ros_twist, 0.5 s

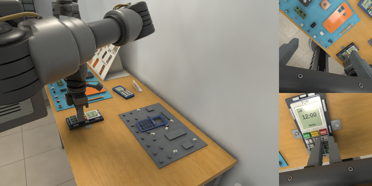R 285 9 893, 0 1 -100, -18 -98 -1, 13. L 381 264 1172, 0 0 -100, 39 -92 0, 110. Base. Camera 48 -606 1384, 58 64 -51, 76 -65 5

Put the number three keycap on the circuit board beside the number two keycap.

right_twist: {linear: {x: 0.000, y: 0.000, z: -0.001}, angular: {x: 0.00, y: 0.00, z: 0.00}}
right_gripper: {position: 0.028}
left_twist: {linear: {x: 0.000, y: 0.000, z: 0.000}, angular: {x: 0.00, y: 0.00, z: 0.00}}
left_gripper: {position: 0.110}
cmd_vel: {linear: {x: 0.000, y: 0.000}, angular: {z: 0.000}}
